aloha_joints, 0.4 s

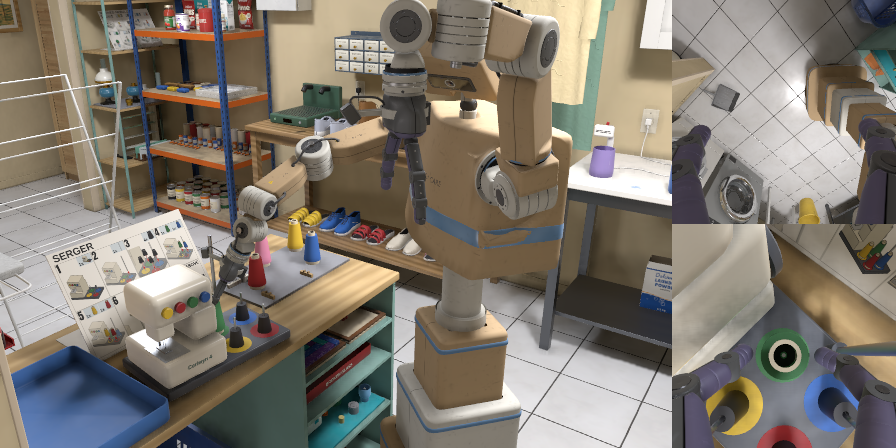R joints 79 5 -113 42 -49 -14 -125, 606 -220 119, 47 -13 -87, -26 -97 0, 54, tips 0 -36 146, 0 35 146. L joints 168 14 145 70 56 95 -71, 328 462 613, 0 0 -100, 0 -100 0, 126, tips 0 75 146, 0 -74 147. Torso joints 605. Base. Camera 609 1259 906, -21 -91 -37, -97 23 -2
[2.941, 0.239, 2.536, 1.217, 0.984, 1.658, -1.231, 1.00, 0.000, 0.075, 0.146, 0.000, -0.074, 0.147, 1.381, 0.093, -1.978, 0.729, -0.852, -0.250, -2.175, 0.43, 0.000, -0.036, 0.146, 0.000, 0.035, 0.146, 0.605, 0.000, 0.000, 0.000]

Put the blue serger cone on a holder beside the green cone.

[2.942, 0.238, 2.535, 1.218, 0.984, 1.658, -1.230, 1.00, 0.000, 0.075, 0.146, 0.000, -0.074, 0.147, 1.458, 0.196, -1.923, 0.964, -0.964, -0.333, -2.050, 0.43, 0.000, -0.035, 0.146, 0.000, 0.036, 0.146, 0.605, 0.000, 0.000, 0.000]
